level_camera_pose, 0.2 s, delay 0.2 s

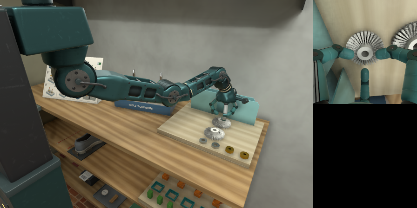R 334 500 839, 0 100 0, -96 0 -28, 46, tips 0 -31 136, 27 16 136, -27 16 137. Base. Camera 1366, 0 45 89, 100 0 0
R583625460500600500404500472046t500500500i500500500m500500500 B500500500

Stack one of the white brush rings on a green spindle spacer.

R583632460500600500404500472046
